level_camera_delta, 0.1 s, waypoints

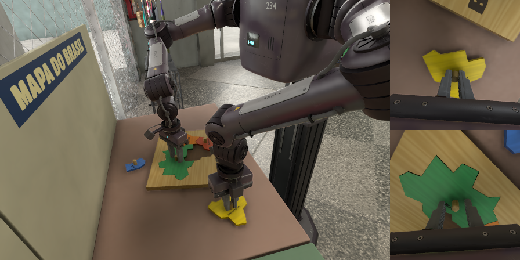R -116 527 643, 1 100 0, -70 0 72, 36. L 58 534 418, 0 100 0, 95 0 32, 12. Base. Camera 1382, -5 54 84, 100 9 0

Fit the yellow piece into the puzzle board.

R493479500500501500500 L495464514500499500488 B500500500
